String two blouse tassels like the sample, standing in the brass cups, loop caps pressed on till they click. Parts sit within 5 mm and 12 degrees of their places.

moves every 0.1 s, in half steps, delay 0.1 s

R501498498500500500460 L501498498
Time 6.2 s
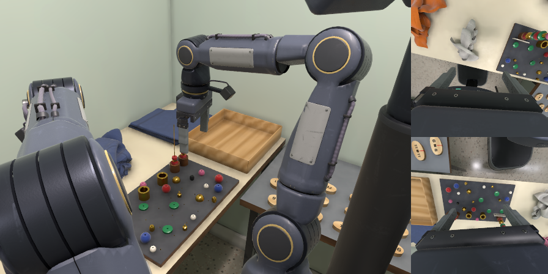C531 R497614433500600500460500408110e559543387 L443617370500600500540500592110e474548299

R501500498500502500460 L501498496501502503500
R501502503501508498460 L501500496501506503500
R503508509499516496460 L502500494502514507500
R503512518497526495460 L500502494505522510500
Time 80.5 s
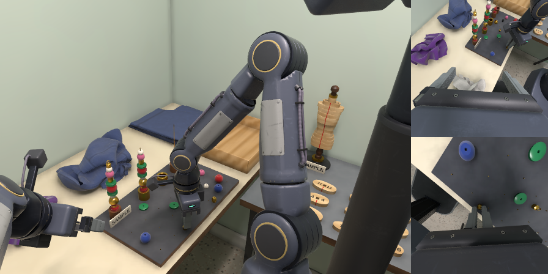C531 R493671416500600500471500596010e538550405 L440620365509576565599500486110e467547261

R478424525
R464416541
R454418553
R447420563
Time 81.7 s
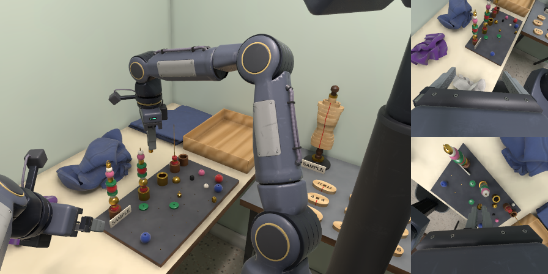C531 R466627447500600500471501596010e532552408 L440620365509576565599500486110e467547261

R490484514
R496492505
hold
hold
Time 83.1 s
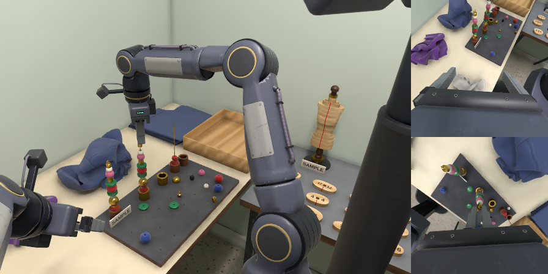C531 R459625449500600500472500596010e526555410 L440620365509576565599500486110e467547261

R503512499
R503508499
hold
R501500498
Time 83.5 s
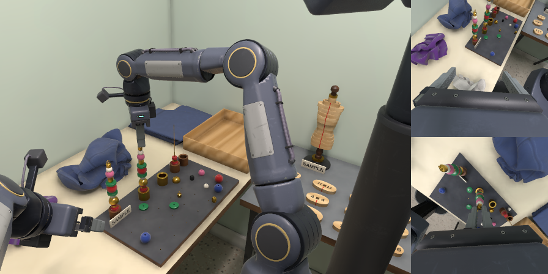C531 R459628449500600500472500596010e526555411 L440620365509576565599500486110e467547261

hold
hold
R503500499500500500513
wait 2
R501500498
hold
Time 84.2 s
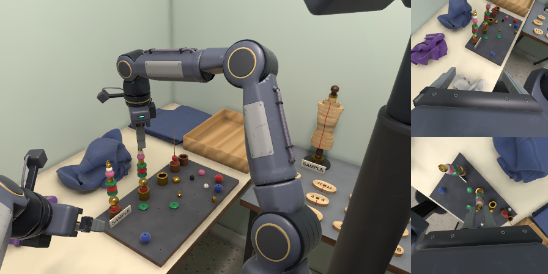C531 R459628449500600500472500596023e526555411 L440620365509576565599500486110e467547261

hold
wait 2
R501498498500496500500
R501498498500490500500
R501498498500480500500
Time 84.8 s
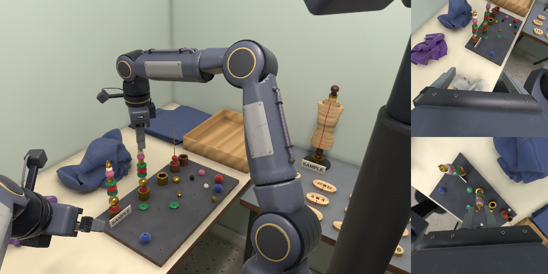C531 R458628449500600500470500595023e526555411 L440620365509576565599500486110e467547261

R501498498502472501500
R501498498502468501500
R501498498500466500500
R500498500500464500500
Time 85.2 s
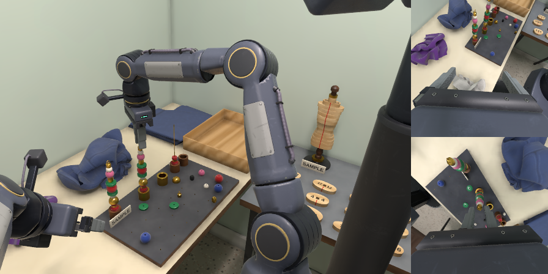C531 R458628449500600500451500587023e526556411 L440620365509576565599500486110e467547261

R500498500500464500500
R501498498500462500500
R501498498500462500500
R503500499500464500500
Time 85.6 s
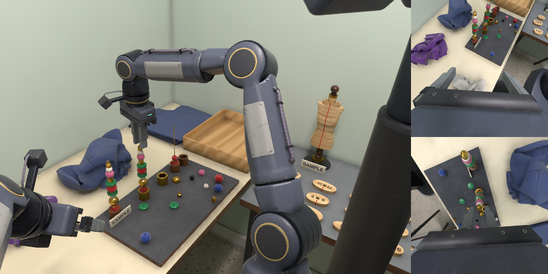C531 R458628449500600500427500568023e526556413 L440620365509576565599500486110e467547261

R502498501500468500500
R501498498500472500500
R501498498500478500477
R503500499500486500500
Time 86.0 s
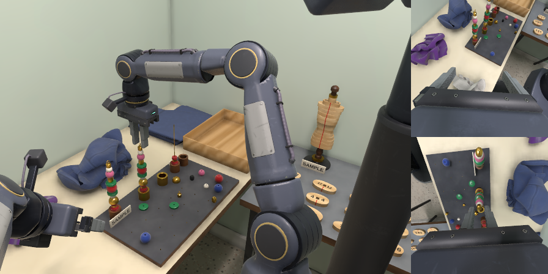C531 R458628449500600500415500553023e526557413 L440620365509576565599500486110e467547261

R503498499500490500500
hold
R501498498
hold
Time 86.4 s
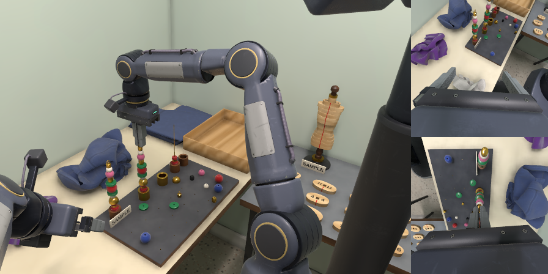C531 R458628449500600500412500548003e527557413 L440620365509576565599500486110e467547261

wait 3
R501502498
R501508498
R503516499
R503522499
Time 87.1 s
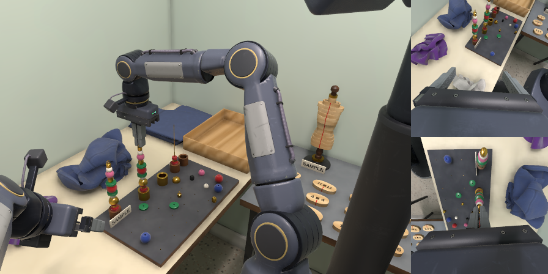C531 R458628449500600500412500548003e527557413 L440620365509576565599500486110e467547261

R503530499
R504534499
R504534499
hold
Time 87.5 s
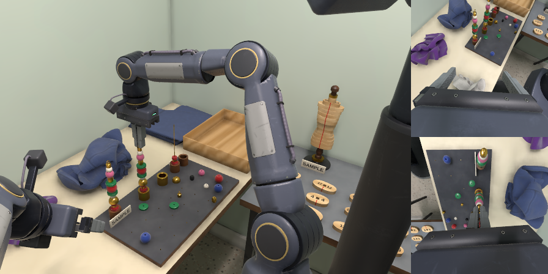C531 R458629449499600501412499548003e526557413 L440620364509576565599500486110e467547261

hold
R506524502
R506516502
R504504501
R504496499
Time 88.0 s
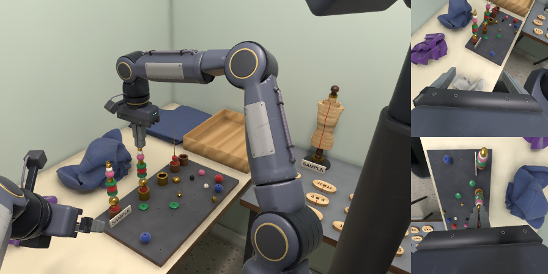C531 R458629449500600500412500548003e526557413 L440620365509576565599500486110e467548261

R503490499
R503488499
R503490499
hold
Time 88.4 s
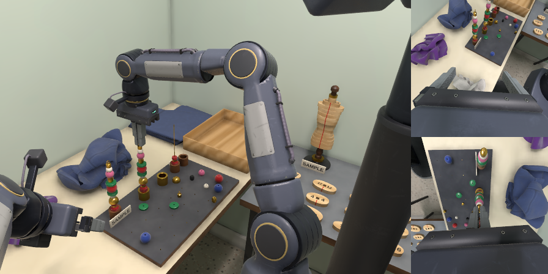C531 R458627449500600500412500548003e526557413 L440620365509576565599500486110e467548261

hold
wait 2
R503502499e502504507
R501506498500500500522
R501508498
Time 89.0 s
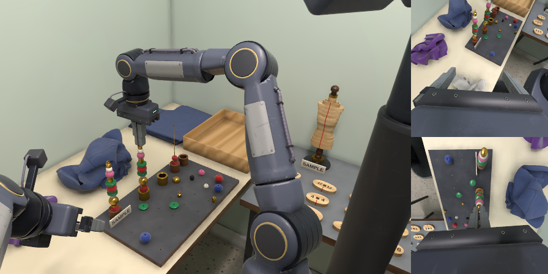C531 R458628449500600500412500548003e527557414 L440620365509576565599500486110e467547261

hold
R503502497
hold
hold
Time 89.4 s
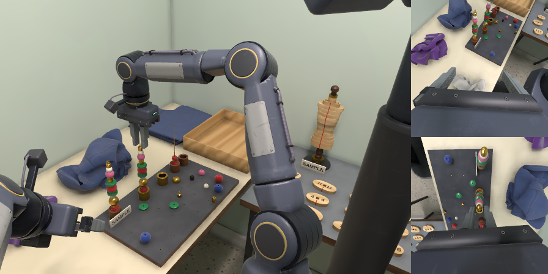C531 R458629449500600500412500548025e527557414 L440620365509576565599500486110e467547261

hold
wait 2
R507496511
R516492524502500501511
R523492534500502500500
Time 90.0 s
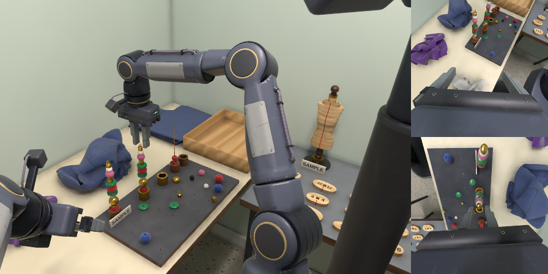C531 R459628451500600500412500548025e527557414 L440620365509576565599500486110e467547261

R526492537497504501500
R525500535495510503500
R528508530492518506500
R533516527489526509500
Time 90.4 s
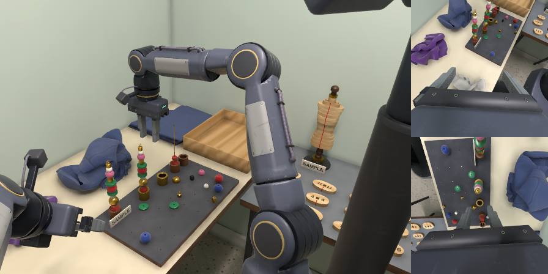C531 R465629459498600496416500554036e529559416 L440620365509576565599500486110e467547261

R537520528486532510500
R537522528486534512500
R538524526487534515500
R540526525487536515500
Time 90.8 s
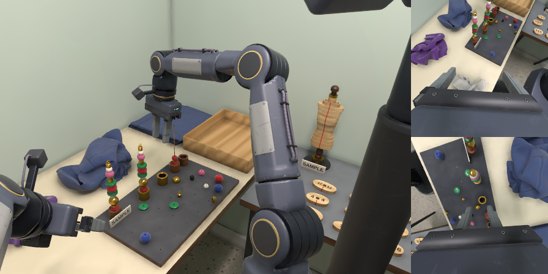C531 R472634466487598488432500573036e535559419 L440620365509576565599500486110e467547261

R540526525489536515500
R538530524489534515500
R540534525491534516500
R538540526493534517500
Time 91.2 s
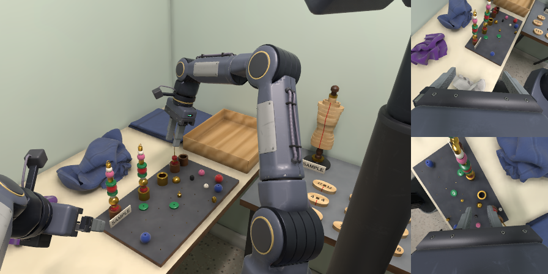C531 R481641472472595485453500588036e541560420 L440620365509576565599500486110e467547261

R535540530493534517500
R531546537492534519500e529520522
R525550541495532517500e525526527
R519550541498528514500
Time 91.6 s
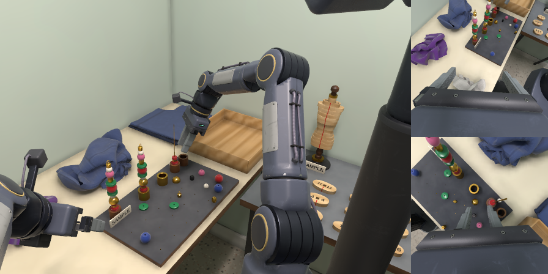C531 R487651480458590489476500597036e546564424 L440620365509576565599500486110e467547261

R510542536498524512500
R504530528500516508500
R503518518501510504500
R501506509
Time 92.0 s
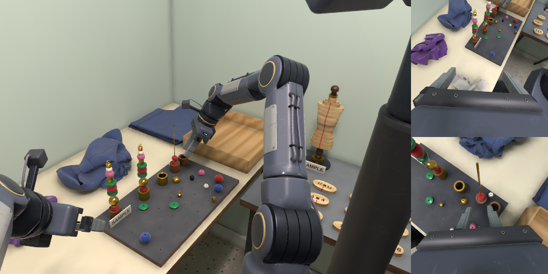C531 R488658486451587494488500599036e548568428 L440620365509576565599500486110e467547261

hold
hold
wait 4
R499498496
hold
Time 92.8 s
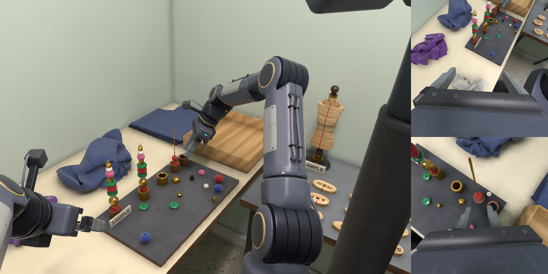C531 R488658487451587494489500599036e548569428 L440620365509576565599500486110e467547261

hold
R501496498
hold
hold
R492502498
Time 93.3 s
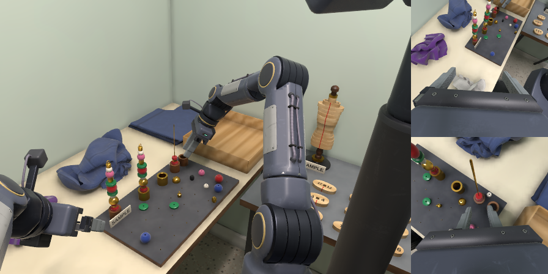C531 R488658486451587494489500599036e548568428 L440620365509576565599500486110e467547261

R485508495
R475514494
R466518494
R464518493
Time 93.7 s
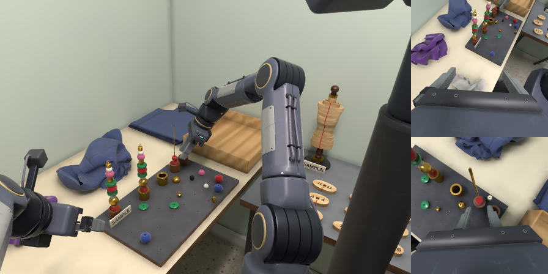C531 R484660486451587494489500599036e546570429 L440620365509576565599500486110e467547261

R470514495500500500477
R480508496
R489506496
hold
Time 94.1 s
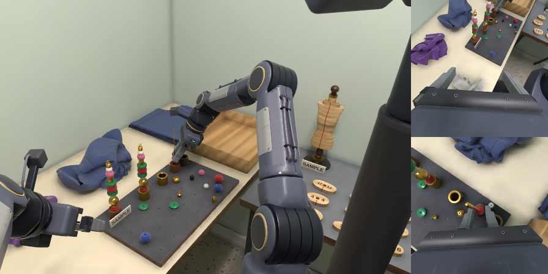C531 R478664485451587494489500599019e542572431 L440620365509576565599500486110e467547261

R499500497
hold
R499500497500500500492
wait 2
R499486497501500503504
R499468497
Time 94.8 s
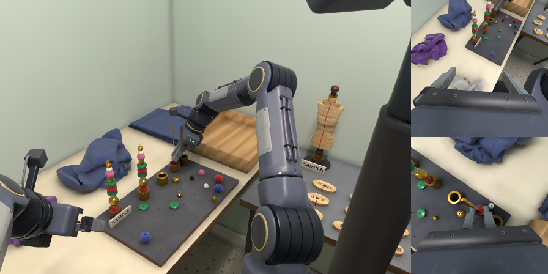C531 R478663485451587494489500599018e542572431 L440620365509576565599500486110e467547261

R501444496500500500500
R502432494
R499440489
R498462479
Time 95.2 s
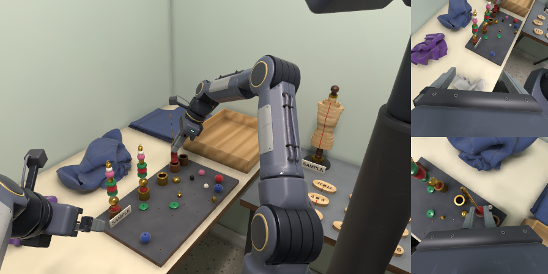C531 R478653485451587494489500599018e543568428 L440620365509576565599500486110e467547261

R495488456
R490506438
R489514434
R492514443
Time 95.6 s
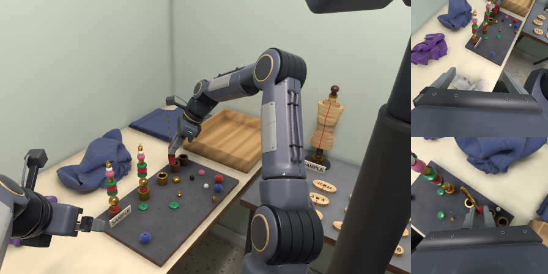C531 R476652474451587494489500599018e544561422 L440620365509576565599500486110e467547261

R494512458
R496508474
R500502485
R502498494
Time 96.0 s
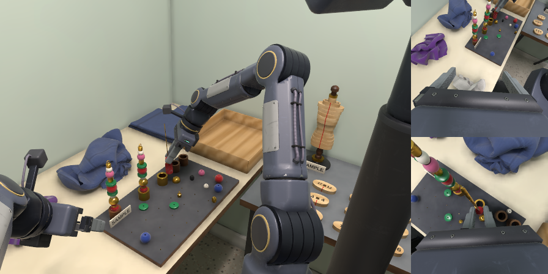C531 R475654468451587494489500599018e544559420 L440620365509576565599500486110e467547261

hold
hold
hold
R488498498501500503500e502508507
R477498499
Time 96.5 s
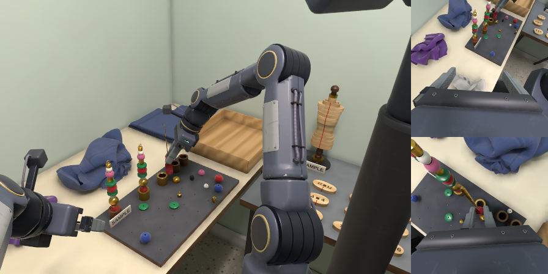C531 R474654468450586494489500599018e545560420 L440620365509576565599500486110e467547261

R475500499499500502500
R480502498499500502500
R488504498
R497504497
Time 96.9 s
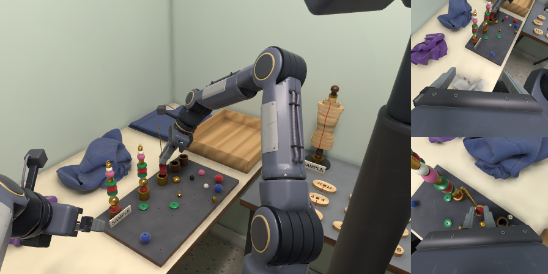C531 R470654468449586494489500599018e543561421 L440620365509576565599500486110e467547261

R501510498
R501520498
R501532498
R506546500500502500513
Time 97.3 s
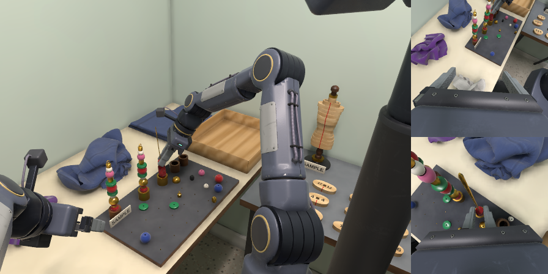C531 R469656467448585494488500599019e543562423 L440620365509576565599500486110e467547261

R508548502
R501526503501500498500
hold
hold
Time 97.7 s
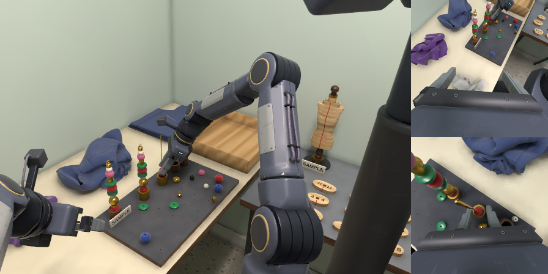C531 R469664468449586494489500599032e542566426 L440620365509576565599500486110e467548261

hold
hold
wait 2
R515496498
R529494501500500500509
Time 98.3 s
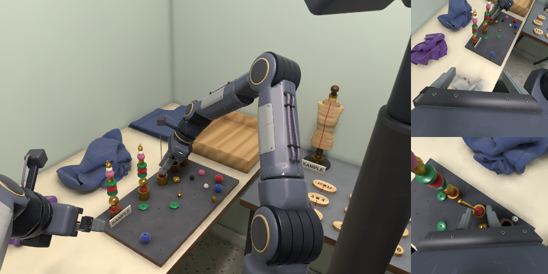C531 R469663468449586494489500599032e542565426 L440620365509576565599500486110e467547261

R547490504
R559488506
R555492506501500498500
R536502507
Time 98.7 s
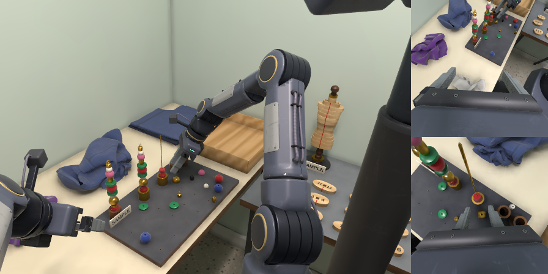C531 R480662469449586494489500599041e546563423 L440620365509576565599500486110e467547261

R520512504501500498500
R510516501
R504510499
hold
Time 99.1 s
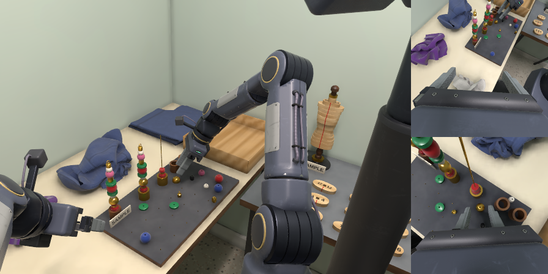C531 R483664470450586494489500599041e548564424 L440620365509576565599500486110e467547261

hold
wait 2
R495514496
R489530496
R482542497
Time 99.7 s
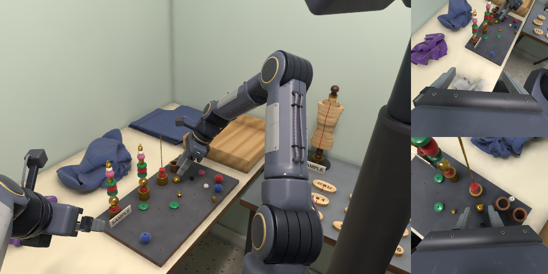C531 R483666470450586494489500599041e548565425 L440620365509576565599500486110e467547261

R484542497500500500481
R489530496
R495514496
R499502497
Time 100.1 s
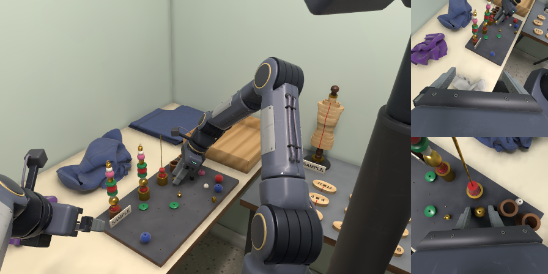C531 R480674470450586494489501599040e545570429 L440620365509576565599500486110e467547261

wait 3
R501500496500500500495
hold
hold
R501488496
R501472496
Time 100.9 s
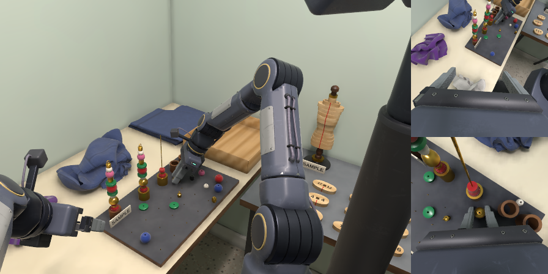C531 R480675470450586494489500599025e545569429 L440620365509576565599500486110e467547261

R499444497e509474478
R498422499
R498406499
R495396496
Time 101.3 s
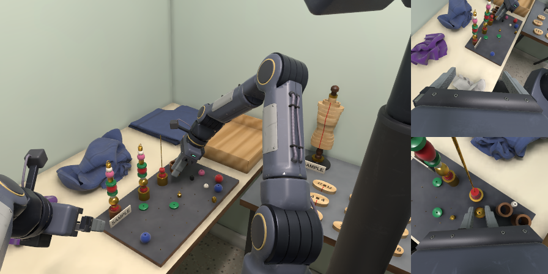C531 R479665470450586494489500599025e546565425 L440620365509576565599500486110e467547261

R495392496
R494400494
R492408493
R488418490
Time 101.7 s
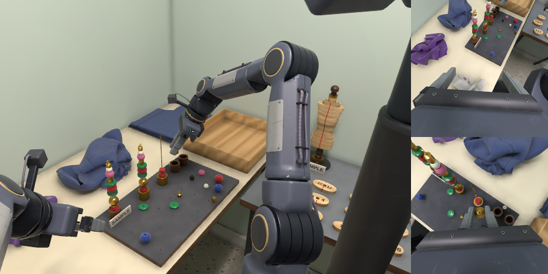C531 R478641469450586494489500599025e547555414 L440620365509576565599500486110e467547261

R486434490
R486448491
R488466492
R491478495
